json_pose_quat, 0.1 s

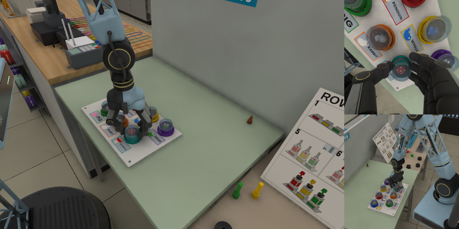R 491 -55 45, 3 -1 -100, 94 -33 3, 41, tips 0 -33 176, 30 27 177, 0 31 178, -30 29 177. Base. Camera 381 -567 548, 35 67 -65, 90 -44 2
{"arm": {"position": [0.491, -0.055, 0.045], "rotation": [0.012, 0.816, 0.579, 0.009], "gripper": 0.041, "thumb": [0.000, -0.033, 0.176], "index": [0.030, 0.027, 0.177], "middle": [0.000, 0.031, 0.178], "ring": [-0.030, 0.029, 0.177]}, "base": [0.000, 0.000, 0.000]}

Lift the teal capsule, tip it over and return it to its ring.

{"arm": {"position": [0.491, -0.053, 0.043], "gripper": 0.026, "thumb": [0.000, -0.027, 0.175], "middle": [0.000, 0.024, 0.176], "ring": [-0.030, 0.026, 0.176]}}
